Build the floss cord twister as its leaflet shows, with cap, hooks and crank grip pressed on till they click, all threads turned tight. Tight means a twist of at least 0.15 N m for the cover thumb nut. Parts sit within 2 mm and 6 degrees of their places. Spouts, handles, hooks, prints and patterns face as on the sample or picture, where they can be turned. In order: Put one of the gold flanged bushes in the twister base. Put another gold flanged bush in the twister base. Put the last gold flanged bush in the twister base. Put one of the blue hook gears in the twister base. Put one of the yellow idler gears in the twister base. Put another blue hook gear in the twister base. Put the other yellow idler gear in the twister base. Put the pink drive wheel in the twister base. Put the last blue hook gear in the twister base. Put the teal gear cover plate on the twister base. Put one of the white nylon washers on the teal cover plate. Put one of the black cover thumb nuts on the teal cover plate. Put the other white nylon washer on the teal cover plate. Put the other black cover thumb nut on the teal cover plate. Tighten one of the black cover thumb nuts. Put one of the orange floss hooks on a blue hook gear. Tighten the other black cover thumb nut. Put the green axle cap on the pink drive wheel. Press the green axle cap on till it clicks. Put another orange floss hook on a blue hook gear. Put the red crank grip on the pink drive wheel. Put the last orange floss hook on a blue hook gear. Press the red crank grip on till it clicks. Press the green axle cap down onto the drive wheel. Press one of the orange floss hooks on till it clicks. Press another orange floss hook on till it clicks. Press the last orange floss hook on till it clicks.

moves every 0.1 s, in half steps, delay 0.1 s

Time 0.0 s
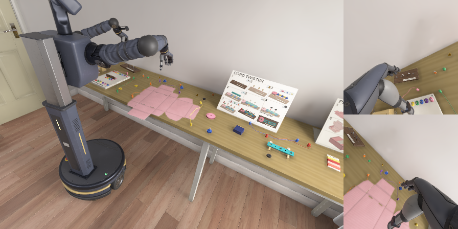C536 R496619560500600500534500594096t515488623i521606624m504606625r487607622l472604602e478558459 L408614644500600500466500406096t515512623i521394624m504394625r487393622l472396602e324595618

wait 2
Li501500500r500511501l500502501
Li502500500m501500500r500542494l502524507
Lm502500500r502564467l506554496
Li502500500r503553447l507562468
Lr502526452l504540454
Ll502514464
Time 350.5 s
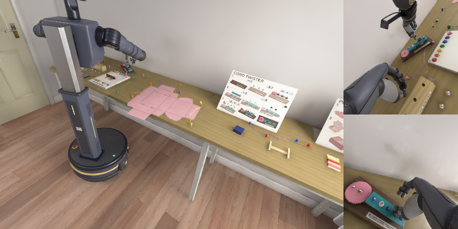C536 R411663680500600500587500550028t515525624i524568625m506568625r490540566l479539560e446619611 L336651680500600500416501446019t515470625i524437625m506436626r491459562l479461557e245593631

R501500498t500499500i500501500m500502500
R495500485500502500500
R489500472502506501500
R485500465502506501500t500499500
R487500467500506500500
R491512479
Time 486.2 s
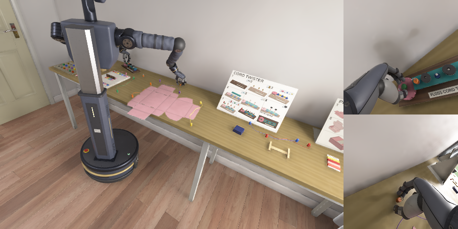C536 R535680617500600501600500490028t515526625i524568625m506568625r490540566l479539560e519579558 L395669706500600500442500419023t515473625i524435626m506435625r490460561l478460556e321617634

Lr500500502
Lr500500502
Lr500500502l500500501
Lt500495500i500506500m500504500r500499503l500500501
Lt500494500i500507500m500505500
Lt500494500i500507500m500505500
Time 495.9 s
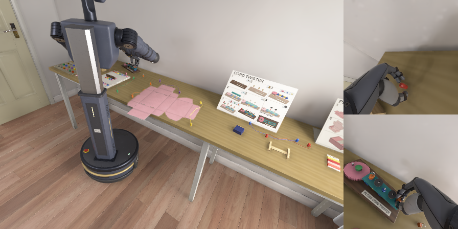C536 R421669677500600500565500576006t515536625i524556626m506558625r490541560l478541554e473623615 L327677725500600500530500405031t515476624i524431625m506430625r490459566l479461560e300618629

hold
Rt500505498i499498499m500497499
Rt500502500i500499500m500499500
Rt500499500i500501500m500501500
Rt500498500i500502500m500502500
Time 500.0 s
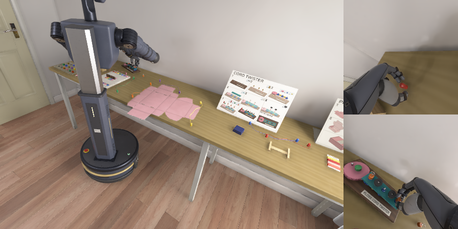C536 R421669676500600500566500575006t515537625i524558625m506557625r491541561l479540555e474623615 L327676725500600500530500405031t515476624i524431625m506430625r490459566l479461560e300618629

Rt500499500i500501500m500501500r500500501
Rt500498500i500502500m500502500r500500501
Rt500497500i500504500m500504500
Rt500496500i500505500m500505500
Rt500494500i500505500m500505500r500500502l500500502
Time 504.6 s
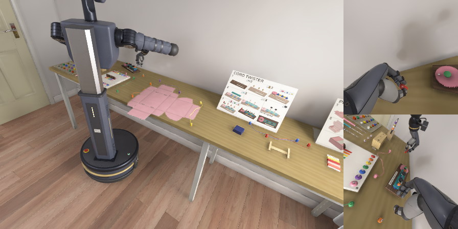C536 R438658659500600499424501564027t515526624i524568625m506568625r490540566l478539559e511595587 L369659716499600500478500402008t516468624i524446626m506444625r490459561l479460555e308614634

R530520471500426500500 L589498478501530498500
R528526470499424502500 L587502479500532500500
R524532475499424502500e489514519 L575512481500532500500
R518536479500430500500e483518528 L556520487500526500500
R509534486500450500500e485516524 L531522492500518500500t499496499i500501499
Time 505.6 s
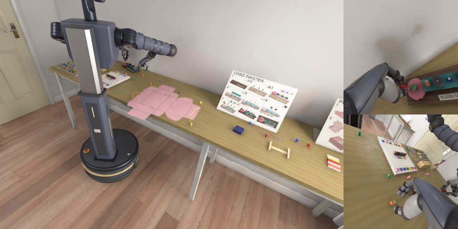C536 R446669651500600500401500490027t515526624i524568625m506568625r490540566l478539559e507599592 L392663710500600500449501414008t515467624i524446625m506443625r490459561l479460555e320615635

R498520499501500498500 L502520494499500502500
R498526499 L501520496
R499526502 L501512498
R500526500 L500508500
R500526500 L500508500
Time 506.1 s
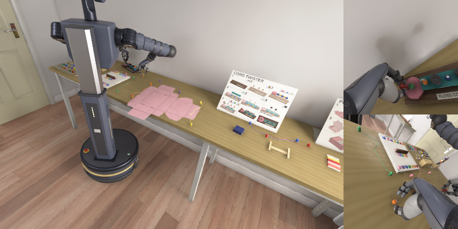C536 R446675651501600500401500490027t515526624i524568625m506568625r490540566l478539559e506602593 L392667709500600500449500414008t515467624i524446625m506443625r490459561l479460555e321616634

R500526500 L500510500
R500524500 L500510500
R500516500 L498508499
hold
hold
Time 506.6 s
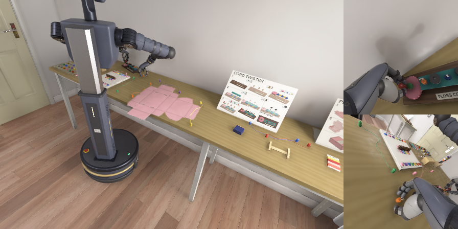C536 R446680651500600500401500490027t515526624i524568625m506568625r490540566l478539559e505604593 L392669710500600500448500414007t515467624i524446625m506444625r490459561l479460555e321617634

hold
L500500500t500498500m500501500
L500498500t500501500i500501500m500501500
L500496500t500502500i500498500m500498500
L500492500t500503500i500497500m500497500
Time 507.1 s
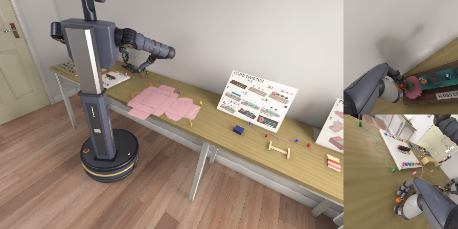C536 R446680651501600500401501490027t515526624i524568625m506568625r490540566l478539559e505604593 L392669709500600500449500414009t515468624i524446625m506443626r490459561l479460555e321617634

L500484500t500504500i500495500m500495500
L500476500t500504500i500491500m500493500r500500501l500500501
L496476499t500501500i500492500r500501503l500500502
L489480496r500502503
L478488492r500501503l500500502
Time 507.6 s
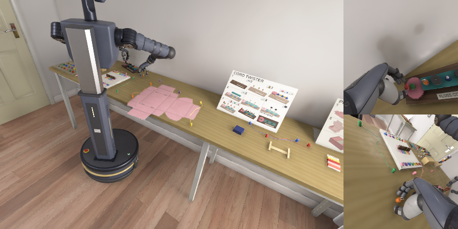C536 R446680651501600500401501490027t515526624i524568625m506568625r490540566l478539559e505604593 L391664709499600500449500414021t515472624i524436625m506435626r490460563l479460557e319616634

L471496491r500500502l500500502
L479500492r500500502
L493500497r500500502l500501501
Ll500501501
R501500498
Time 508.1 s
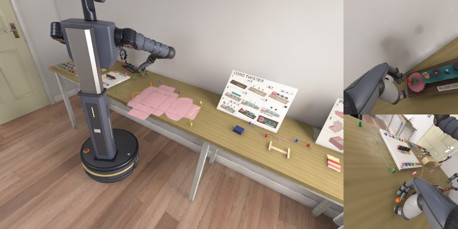C536 R446680651501600500401501490027t515526624i524568625m506568625r490540566l478539559e505604593 L387663708500600500449500414021t515471624i524436625m506435626r490460566l478460559e315617633

L501500498m501500500
L503502491
L508504484
L507510488
L504514495
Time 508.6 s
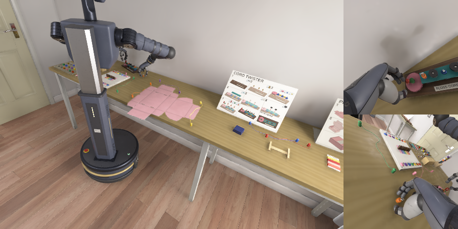C536 R446680651501600500401501490027t515526624i524568625m506568625r490540566l478539559e505604593 L388664706499600500449500414021t515471624i524436625m507435626r490460566l478461559e315618633

L500516500
L498516499
L498516499
L500514500
L501514498
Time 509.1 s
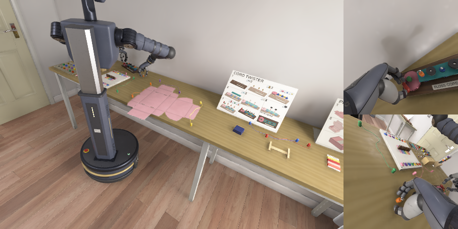C536 R446680651501600500401501490027t515526624i524568625m506568625r490540566l478539559e505604593 L388668706500600500449500414021t515471624i524436625m507435626r490460566l478461559e315619632

L499516497
L498516499
L498514499
L499514497
hold
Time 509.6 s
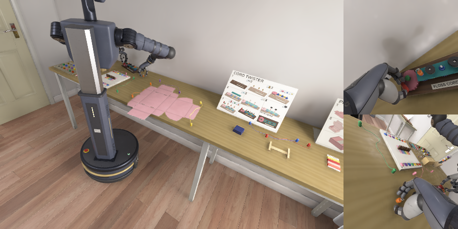C536 R446680651501600500401501490027t515526624i524568625m506568625r490540566l478539559e505604593 L388671706500600501449501414020t515471624i524436625m507437624r490460566l478461559e315620631

Lm500498501
Li500499501
L499510497i500498501m499497502
L499500497
L499488497t501500500m500497503e493490506
L500480500m500497502
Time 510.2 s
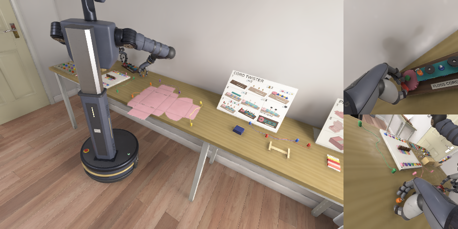C536 R446680651501600500401501490027t515526624i524568625m506568625r490540566l478539559e505604593 L388670705500600500449500414022t515471624i523435626m506435626r490460566l478461559e315620632

L501472503m500499500
L500472500i500501499m500501499
L500470500
L500472500
L499472502
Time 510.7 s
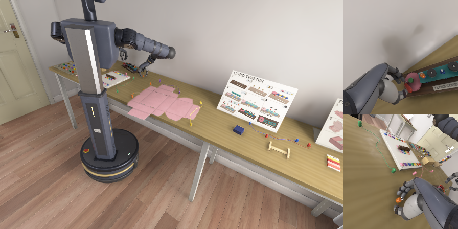C536 R446680651501600500401501490027t515526624i524568625m506568625r490540566l478539559e505604593 L388663705500600500448500414021t515471624i523436625m506434626r490460566l478461559e314617633

L499474502
L499474502
L500484500
hold
hold
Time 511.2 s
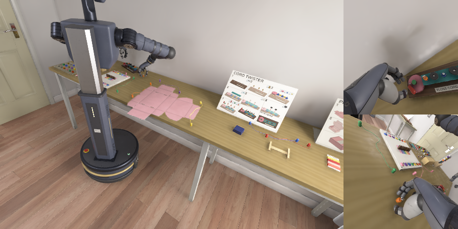C536 R446680651501600500401501490027t515526624i524568625m506568625r490540566l478539559e505604593 L388658706500600500449500414021t515471624i523436625m506435626r490460566l478461559e314615634

hold
Rt500503500i500496500m500496500
Rt500504500i500495500m500495500
Ri500495500m500495500
Rt500503501i500495500m500495500
Rt500503501i500495500m500495500
Rt500503500i500495500m500495500
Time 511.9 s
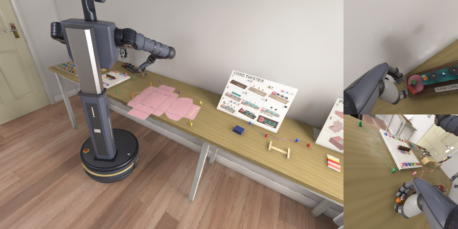C536 R446680651501600500401501490016t515530625i524561626m506560625r490540566l478539559e505604593 L388658706500600500449500414021t515471624i523436625m506435626r490460566l478461559e314615634

Rt500506500i500495500m500495500
Rt500506500i500495500m500495500
Ri500494500m500495500
Rt500503499i500498499m500499499
Rt500507497i499497498m500498498r500500498l501500499
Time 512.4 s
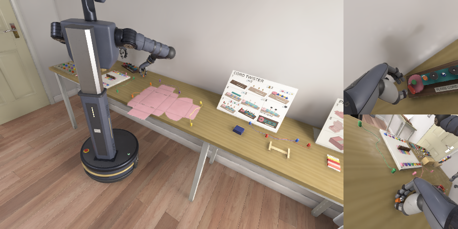C536 R446680651501600500401501490007t515534625i524555626m507555626r490540566l478539559e505604593 L388658706500600500449500414021t515471624i523436625m506435626r490460566l478461559e314615634

Rt500508497r500500497l501500497
R500498500t501508498i499496499m499496499
R500490500r500500497 L496498499
R499480502500502500500r500500497l500500498 L490498498
R497464503500514500500 L482496496
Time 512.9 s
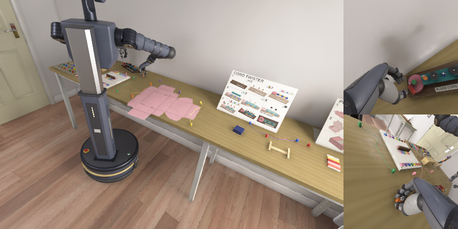C536 R446678651501600500400501490006t515535625i524556626m506555626r490540562l479539556e506603593 L387658706500600500449500414021t515471624i523436625m506435626r490460566l478461559e313615634

R491448507500532500500 L477496494
R483438517500552500500r500501498l500501498 L469494493
R473438526502568501500e520464482 L459494491
R467448532502574501500 L452492491
R463458535499574502500 L446492491
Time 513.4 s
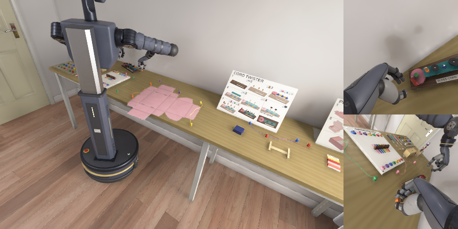C536 R441663657501600501407501538006t515535625i524556626m506555626r490541560l478540554e510596589 L378656703500600500449500414021t515471624i523436625m506435626r490460566l478461559e304616632

R463468537499570502500 L446492491e449494487
R462472539500570500500e485516522 L447494489
R459476540500572500500 L447492489
R458478544500576500500 L443492487
R457482546500580500500 L438492488
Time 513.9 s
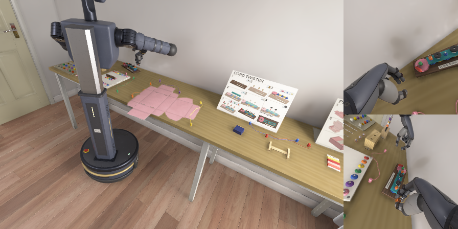C536 R431656667500600500450501586006t515535625i524556626m506555626r490541559l478540554e505600596 L364654700500600500448500414021t515471624i523436625m506435626r490460566l478461559e291615627

R455486547500582500500 L438492490
R455490547500580500500 L438492488
R457494546501580498500e413538579 L438492488
R460502545501582498500e404534575 L442492489
R461510543501582498500e393532569 L447492489
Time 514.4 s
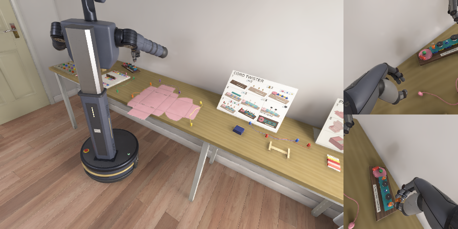C536 R419654680499600500521500598006t515535625i524556626m506555626r490541559l478540554e485611615 L348652697500600500449500414021t515471624i523436625m506435626r490460566l478461559e278613620

R463524537499580497500e391532558 L455492490
R469538531499576497500e392532543 L462494492
R480544520499562497500e414528526 L472496494
R490538509500540500500 L482498497
R497526503500520500500 L490498498
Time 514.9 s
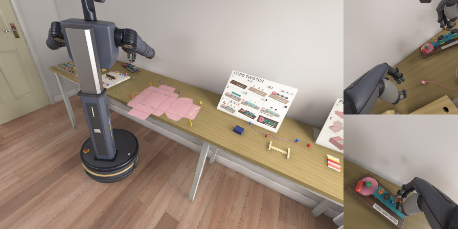C536 R412662687500600500572500570006t515535625i524556626m506555626r490541559l478540554e461618624 L338651695500600500449500414021t515471624i523436625m506435626r490460566l478461559e272611616

R500512500500508500500
hold
R501500498
hold
R502504501
R503514503t500507498i498495498r500501499
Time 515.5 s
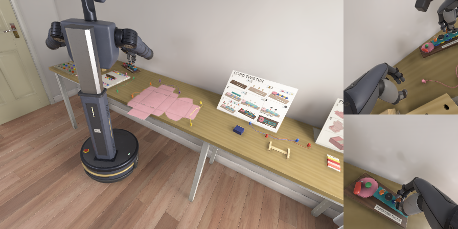C536 R412664687500600500574500567006t515535625i524556626m506555626r490541559l478540554e460619624 L338651695500600500449500414021t515471624i523436625m506435626r490460566l478461559e271611616

R503518503
R502514501
R500510500
R500508500
R500508500
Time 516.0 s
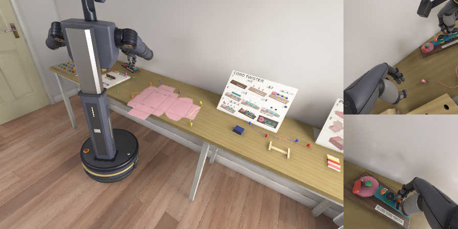C536 R412668687500600500574500567006t515535625i523556626m506555626r490542559l478540553e460620623 L338650695500600500449500414021t515471624i523436625m506435626r490460566l478461559e271611616

R500508500
R500506500
hold
hold
Rt500505499i500496499m500498499
Rt500502500i500499500m500499500
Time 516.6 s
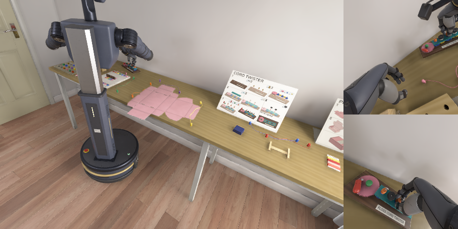C536 R412669687500600500574500567006t515535625i523556626m506555626r490542559l478540553e460621623 L338650695500600500449500414021t515471624i523436625m506435626r490460566l478461559e271611616

Rt500499500i500501500m500501500
Rt500498500i499502500m500502500
Rt500497500i500504500m500504500
Rt500496500i500505500m500505500
Rt500495500i500507500m500508500r500499503l500500502
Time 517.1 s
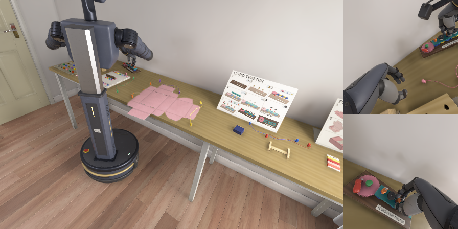C536 R412669687500600500574500567012t515532625i523559626m506558626r490542559l478540553e460621623 L338651695500600500449500414021t515471624i523436625m506435626r490460566l478461559e271611616

Rt500497500r500498503
Rr500498504
Rr500499503l500500502
Rt501501500m501500500
Rr500500502
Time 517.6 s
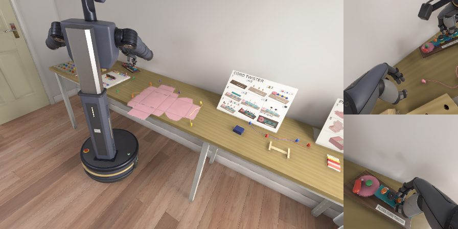C536 R412669687500600500574500567022t515529625i523565626m506565626r490540564l478540557e460621623 L338651695500600500449500414021t515471624i523436625m506435626r490460566l478461559e271611616

R500498500t500501499r500500502l500500502
R500488500
R500476500r500501502l501499503
R500470500r500501501
R500470500l501499501
R501470498
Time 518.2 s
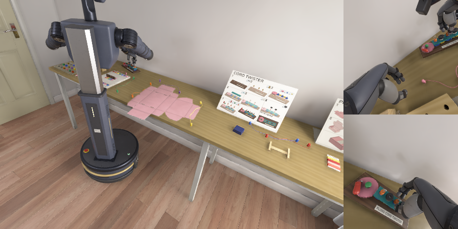C536 R412664687500600500574500567021t515529624i523565626m507565626r490540566l479539560e460619624 L338650695500600500449500414021t515471624i523436625m506435626r490460566l478461559e271611616

R501472498
R500472500
R500472500e503484510
R500482500
hold
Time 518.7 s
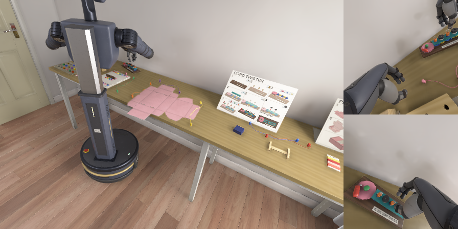C536 R412657687500600500574500567021t515529624i523565626m507565626r490540566l479539560e461616626 L338651695500600500449500414021t515471624i523436625m506435626r490460566l478461559e271611616

hold
hold
Rt500495501i500506501m499497497
Rt500483502i498519502m498485485
Rt500469501i497532500m499481468
Rt500465498i493533497m500483458
